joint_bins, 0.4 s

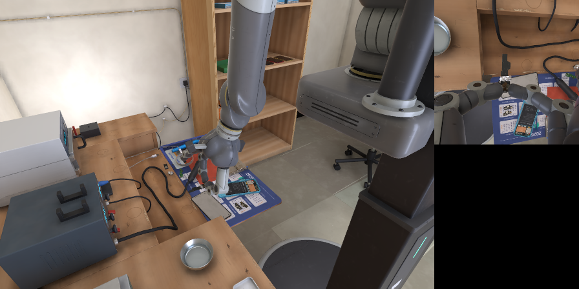R joints -93 44 -22 138 153 25 -84, 225 392 202, 20 30 -93, 98 -9 18, 7, tips 0 -18 158, 30 112 166, 0 12 161, -30 112 167. Torso joints 880. Camera -265 602 662, 75 -39 -53, -48 -88 -4

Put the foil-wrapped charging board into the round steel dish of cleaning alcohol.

108 124 148 110 118 90 188 0 128 128 128 128 128 128 128 128 128 128 128 128 129
